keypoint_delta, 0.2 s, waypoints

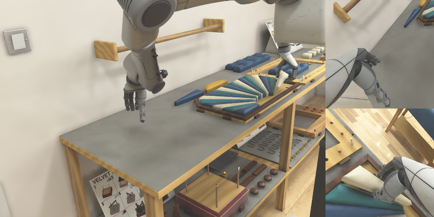R 622 512 1599, -34 92 22, 78 40 -48, 33, tips 14 25 134, 25 74 135, 7 75 135, -11 75 132. L -115 429 1032, 0 100 0, 36 0 -93, 104, tips 9 10 133, 25 -112 135, 6 -113 135, -11 -113 131. Base. Camera 1403, -2 38 93, 100 7 0

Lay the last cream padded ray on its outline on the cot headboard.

R500519500513505494490493508t499512498i499493499m500497499r500498500 L500500500500500500500500500 B500500500
